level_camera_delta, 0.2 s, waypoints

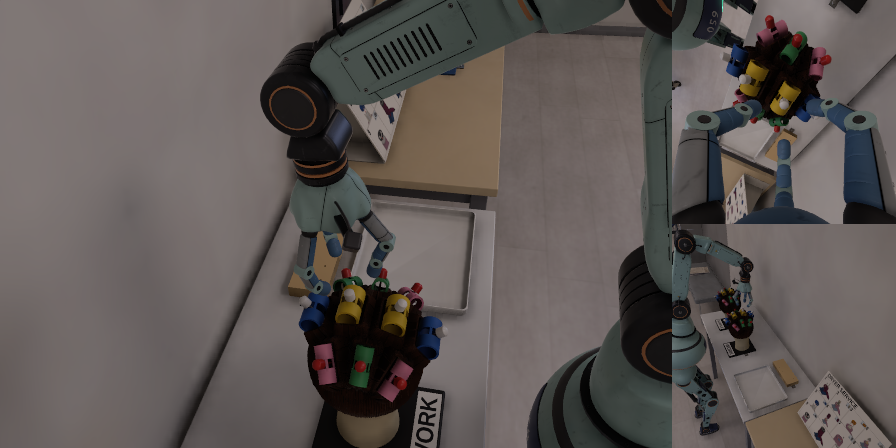R -20 543 542, 11 99 -2, -97 11 22, 59, tips 0 -37 146, 33 18 147, -33 19 146. Base. Camera 867, -4 65 75, 100 5 0

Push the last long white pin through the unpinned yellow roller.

R500476501501500506499t500500500i500501500m500500500 B500500500
